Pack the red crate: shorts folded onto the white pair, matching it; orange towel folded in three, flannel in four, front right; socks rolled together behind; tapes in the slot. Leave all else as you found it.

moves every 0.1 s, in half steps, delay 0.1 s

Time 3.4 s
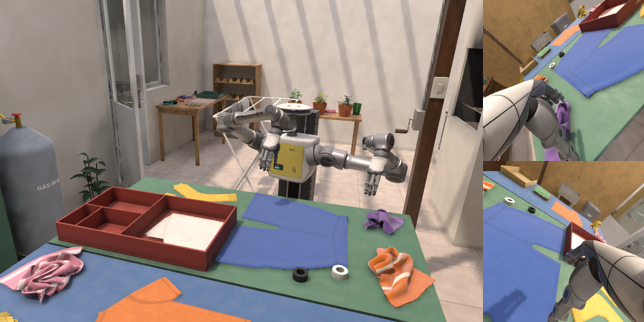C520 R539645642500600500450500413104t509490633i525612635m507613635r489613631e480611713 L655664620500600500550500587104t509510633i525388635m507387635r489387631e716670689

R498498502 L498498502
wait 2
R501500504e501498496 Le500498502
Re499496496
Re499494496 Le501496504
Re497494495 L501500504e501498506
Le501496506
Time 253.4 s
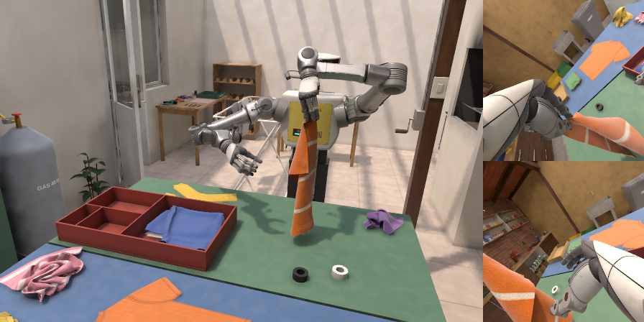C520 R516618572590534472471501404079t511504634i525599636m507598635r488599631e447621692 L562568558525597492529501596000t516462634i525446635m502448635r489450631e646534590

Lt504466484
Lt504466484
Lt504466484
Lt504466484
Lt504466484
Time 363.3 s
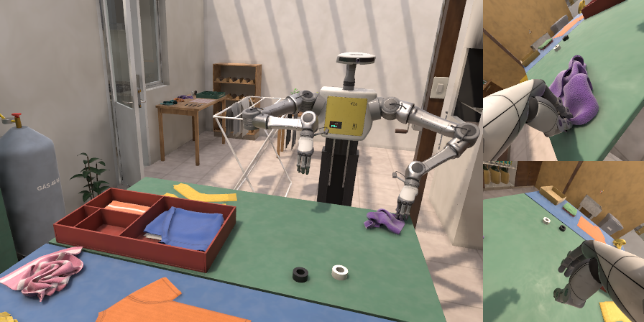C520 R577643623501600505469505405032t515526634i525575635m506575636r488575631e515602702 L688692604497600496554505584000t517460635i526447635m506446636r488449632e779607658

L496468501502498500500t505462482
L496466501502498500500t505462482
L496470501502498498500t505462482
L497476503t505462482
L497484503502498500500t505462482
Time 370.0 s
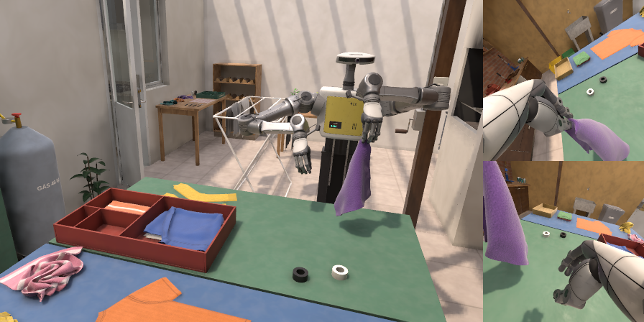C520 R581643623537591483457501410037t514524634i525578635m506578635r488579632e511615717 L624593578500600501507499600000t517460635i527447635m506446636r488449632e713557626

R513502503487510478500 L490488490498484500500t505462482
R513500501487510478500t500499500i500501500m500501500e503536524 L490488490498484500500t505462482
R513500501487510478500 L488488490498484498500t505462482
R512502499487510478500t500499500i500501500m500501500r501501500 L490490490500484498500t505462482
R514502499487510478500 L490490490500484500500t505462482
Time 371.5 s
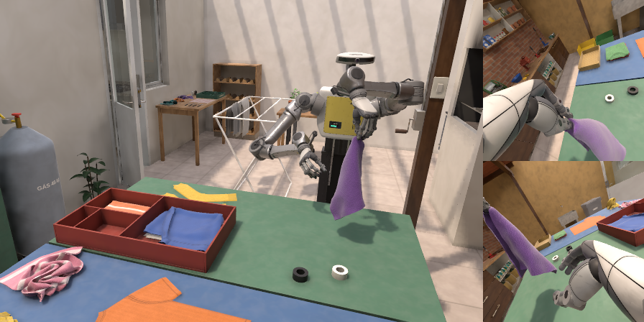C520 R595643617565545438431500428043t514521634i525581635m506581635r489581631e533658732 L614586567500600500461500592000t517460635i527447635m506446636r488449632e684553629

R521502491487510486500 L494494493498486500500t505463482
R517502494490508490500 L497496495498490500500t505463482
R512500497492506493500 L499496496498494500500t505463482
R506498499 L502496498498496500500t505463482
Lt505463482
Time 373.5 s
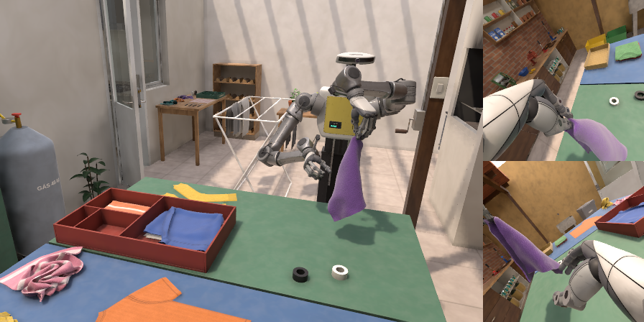C520 R598643615564534431426500432044t514521634i525581635m506581635r489582631e542665733 L613586565500600499454501589000t517460635i527447635m506446636r488449632e679553631

Lt505463482
Lt505463482
Lt505463482
Lt505463482
Lt505463482
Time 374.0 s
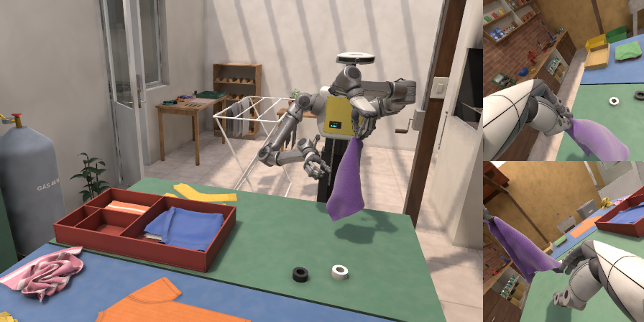C520 R598643615564534431426500432044t514521634i525581635m506581635r489582631e542665733 L613586565500600499454501589000t517460635i527447635m506446636r488449632e679553631

Lt505463482
Lt505463482
Lt505463482
Lt505463482
Lt505463482
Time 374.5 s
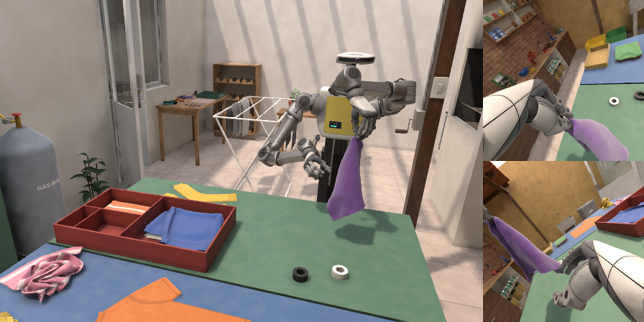C520 R598643615564534431426500432044t514521634i525581635m506581635r489582631e542665733 L613586565500600499454501589000t517460635i527447635m506446636r488449632e679553631

Lt505463482
Lt505463482
Lt505463482
Lt505463482
Lt505463482
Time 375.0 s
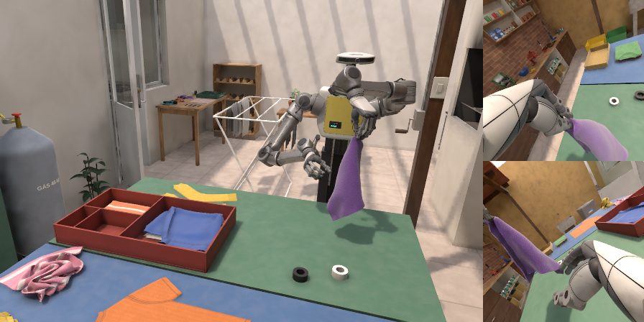C520 R598643615564534431426500432044t514521634i525581635m506581635r489582631e542665733 L613586565500600499454501589000t517460635i527447635m506446636r488449632e679553631

Lt505463482
Lt505463482
Lt505463482
Lt505463482
Lt505463482
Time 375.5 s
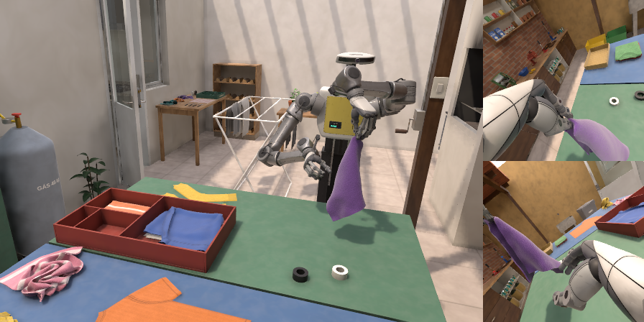C520 R598643615564534431426500432044t514521634i525581635m506581635r489582631e542665733 L613586565500600499454501589000t517460635i527447635m506446636r488449632e679553631

Lt505463482
Lt505463482
Lt505463482
Lt505463482
Lt505463482
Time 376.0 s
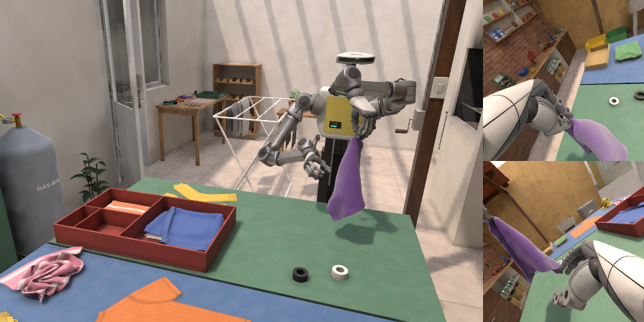C520 R598643615564534431426500432044t514521634i525581635m506581635r489582631e542665733 L613586565500600499454501589000t517460635i527447635m506446636r488449632e679553631

Lt505463482
Lt505463482
Lt505463482
R504498499500502500500 Lt505463482
R507498496498504500500 L503498503500496500500t505463482
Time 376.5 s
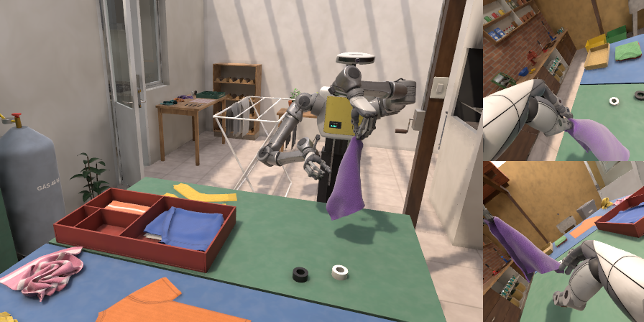C520 R598643615563534431426500433044t514521634i525581635m506581635r489582631e543666733 L613586565500600499454501589000t517460635i527447635m506446636r488449632e679553631

R512496491498508500500 L503498503500492500500t505463482
R519496484498512498500 L501498504500490500500t505463482
R524496477498516498500r500499500 L501498504500488500500t505463482
R527496474497518497500t500505500i500497500m500499500 L501498504500484500500t505463482
R529496471495520497500t500500501i500501500m500501500e565518461 L501498504500482500500t505463482
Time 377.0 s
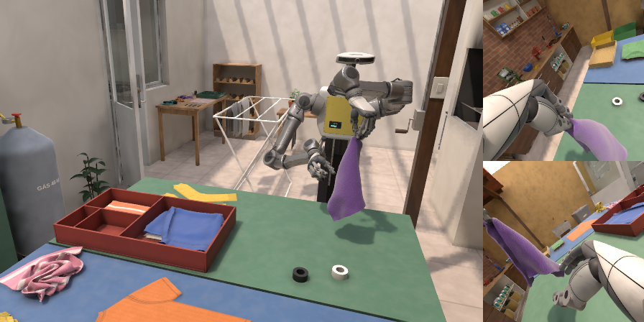C520 R602643609555532423419500442042t514522634i525580635m506581635r489581631e555671727 L612586565500600500445500583000t517460635i527447635m506446636r488449632e674553632

R530496469496522499500t500504500i500498500m500499500e567514461 L501498504500480500500t505463482
R530496469496522499500t500499500i500500501r500499500e571510460 L499498504500480500500t505463482
R530494469495522497500i500499500e565504460 L499498504500480500500t505463482
R532494469495522497500e552496454 L499498506500482500500t505463482
R530496469496522499500e552492456 L499498506500482500500t505463482
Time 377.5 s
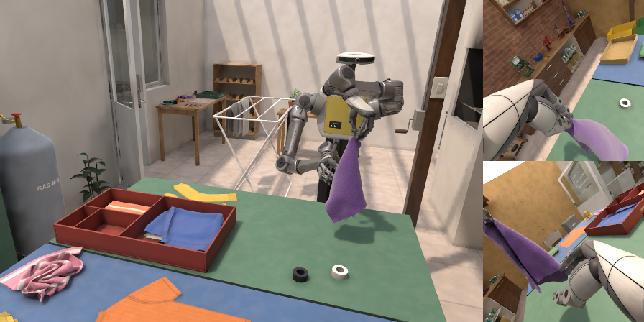C520 R609642600539528412409500459041t514522634i525579635m506580635r489580631e572673717 L612585565500600500430500572000t517460635i527447635m506446636r488449632e665554636

R529496471496520499500e555494462 L499498506500482500500t505463482
R526496476496518499500m500499500e550494467 L499498506500484498500t505463482
R522494481496514499500 L501498506500488498500t505463482
R516496486498510498500 L501498506498490500500t505463482
R510496492498508500500 L503498505498492500500t505463482
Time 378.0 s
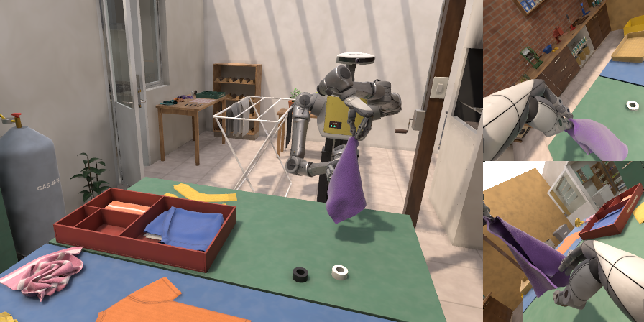C520 R614641593526524406404500473041t514522634i525579635m506579635r489580631e584671709 L611585565500600501421499562000t517460635i527447635m506446636r488449632e655556641

Lt505463482
R502498500 L504500507t505463482
Lt505463482
Lt505463482
Lt505463482
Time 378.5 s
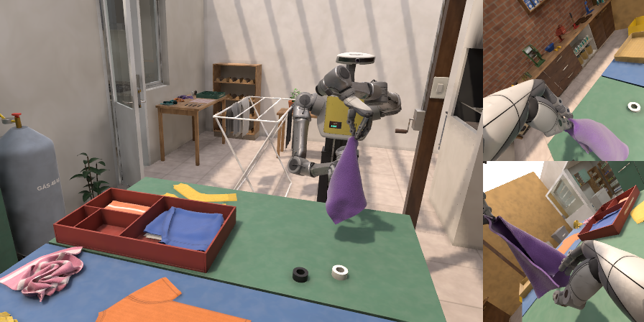C520 R615641592524524406403499475040t514522634i525579635m506579635r489580631e585671708 L611585565500600500420500561000t517460635i527447635m506446636r488449632e653556642

Lt505463482
Lt505463482
Lt505463482
Lt505463482
Lt505463482
Lt505463482
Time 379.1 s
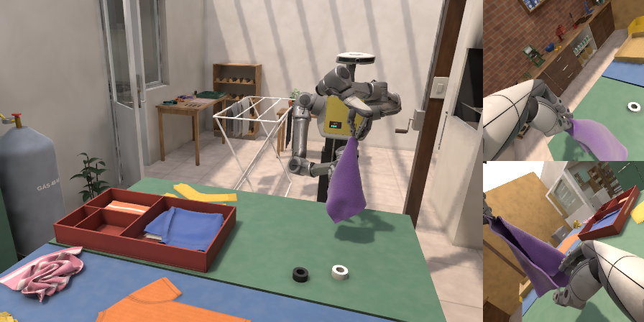C520 R615641592524524406403499475040t514522634i525579635m506579635r489580631e585671708 L611585565500600500420500561000t517460635i527447635m506446636r488449632e653556642

Lt505463482
Lt505463482
Lt505463482
Lt505463482
Rr500499500 Lt505463482
R502500500t500502500i500499500 Lt505463482
R503500495t500499500i500500501 Lt505463482
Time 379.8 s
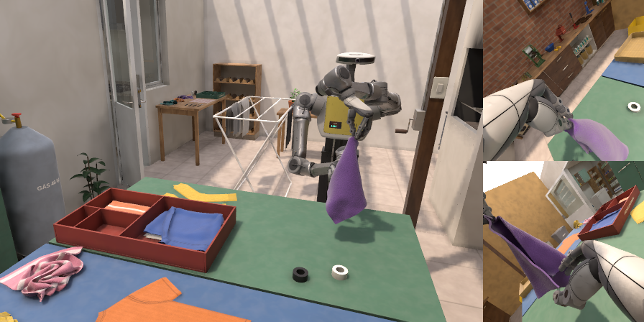C520 R615641592524524406403499475040t514522634i525579635m506579635r489579631e585671708 L611585565500600500420500561000t517460635i527447635m506446636r488449632e653556642

R504502489t500501500i500499500r500499500 Lt505463482
R505504485t500506499i500497499m500498500r500499500 Lt505463482
R506504478t500501500i500498499m500499500 Lt505463482
R507504476502500498500t500502500i500497500r500498500 Lt505463482
R509506474t500498501i500502501r500499500 Lt505463482
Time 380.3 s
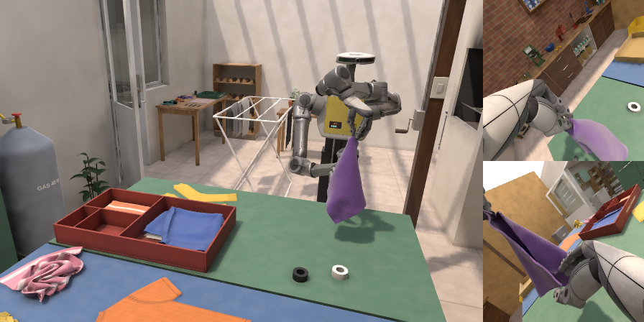C520 R616642588524524406403499475035t514525634i525576635m506577635r489578631e587669705 L611585565500600500420500561000t517460635i527447635m506446636r488449632e653556642

R509506474t500501500i500501500r500498500 Lt505463482
R507506474t500506499i500497499m500498500e499484478 Lt505463482
R507506474t500502500i500498500m500499500 Lt505463482
R507506476t500501500m500501500r500497500 Lt505463482
R506504480t500498501i500502501m500500501r500499500 Lt505463482
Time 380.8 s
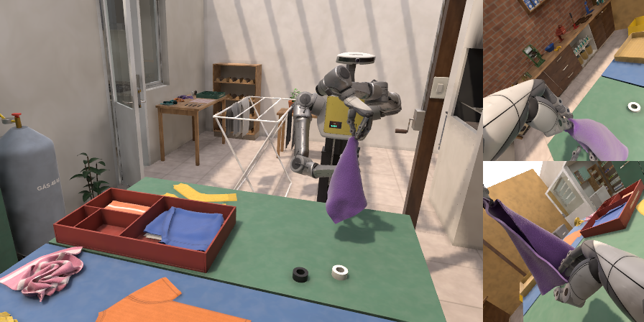C520 R618645580524524406403500475032t515528634i525575635m506576635r489576631e589666700 L611585565500600500420500561000t517460635i527447635m506446636r488449632e653556642

R505502485i500499500r500499500 L506498507t505463482
R504502491t500505499i500497499m500498499r500497500 Lt505463482
R503500495t500500499i500499500m500498500r500501500 Lt505463482
Rt500499500 Lt505463482
Lt505463482
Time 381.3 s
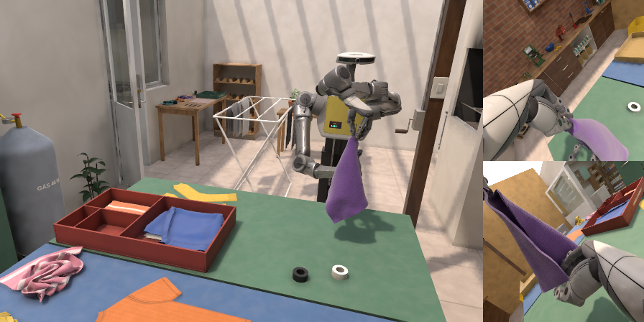C520 R619646576524524406403500475030t515529633i525574635m506575635r489574631e590665698 L611585565500600500420500561000t517460635i527447635m506446636r488449632e653556642

Lt505463482
Lt505463482
Lt505463482
Lt505463482
Lt505463482
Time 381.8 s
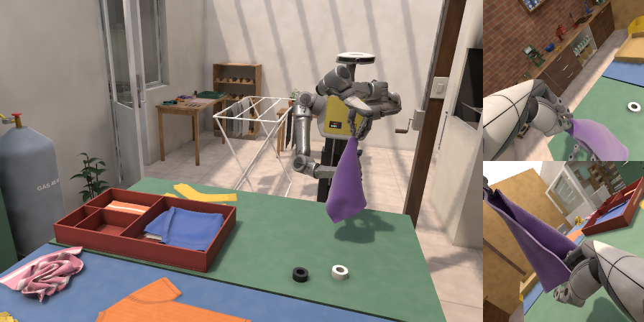C520 R619646576524524406403500475032t515527634i525575636m506575636r489575631e590665698 L611585565500600500420500561000t517460635i527447635m506446636r488449632e653556642

Lt505463482
Lt505463482
Lt505463482
Lt505463482
Rt500503500i500496500m500496500r500497500 Lt505463482
Rt501505500i500494500m500494500r500495500 Lt505463482
Ri500494500m500494500r500495500 Lt505463482
Rt501504500i500494499m500494499r500495500 Lt505463482
Rt501503500i500494499m500494499r500495500 Lt505463482
Rt501503500i500495500m500495500r500495500 Lt505463482
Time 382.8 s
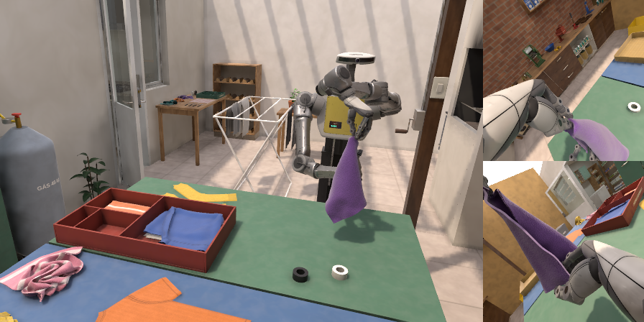C520 R619646576524524406403500475018t516532634i525567635m506567635r489569631e590665698 L611585565500600500420500561000t517460635i527447635m506446636r488449632e653556642

Rt501504500i500496500m500496500r500495500 Lt505463482
Rt501504500i500496500m500495500r500495500 Lt505463482
Rt501504500i500495500m500495500r500495500 Lt505463482
Rt501504500m500495500r500494500 Lt505463482
Rt501504500i500495500m500495500r500494500 Lt505463482
